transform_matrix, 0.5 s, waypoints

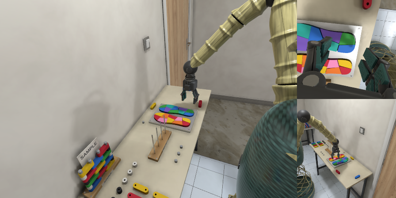R 577 -344 140, 0 -1 -100, -100 0 0, 72. Base. Camera 209 487 730, 57 -63 -53, -79 -61 -12
matrix: -0.002 -1.000 -0.002 0.577 -1.000 0.002 -0.007 -0.344 0.007 0.002 -1.000 0.140; gripper: 0.072
base: 0.000 0.000 0.000

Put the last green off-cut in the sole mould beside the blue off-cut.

matrix: -0.002 -1.000 -0.010 0.630 -1.000 0.002 -0.004 -0.274 0.004 0.010 -1.000 0.203; gripper: 0.112
